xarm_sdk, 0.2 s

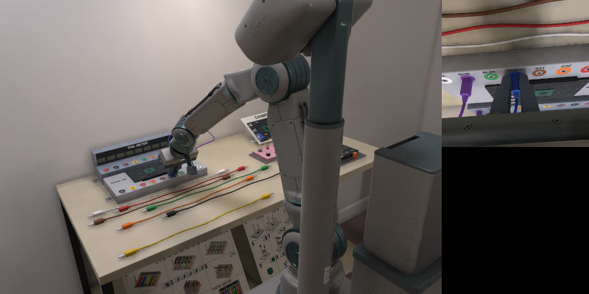R 585 97 52, 60 0 -80, 0 100 0, 11. Base. Camera -393 517 570, 78 -49 -39, -55 -84 -5
arm.set_servo_cartesian([585.3, 97.0, 52.4, 179.9, 36.6, -180.0])
arm.set_gripper_position(84)
base.move(0.0, 0.0, 0.0)

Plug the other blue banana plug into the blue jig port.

arm.set_servo_cartesian([584.5, 97.2, 56.8, 179.9, 36.4, -180.0])
arm.set_gripper_position(0)
base.move(-0.1, 0.0, 0.0)
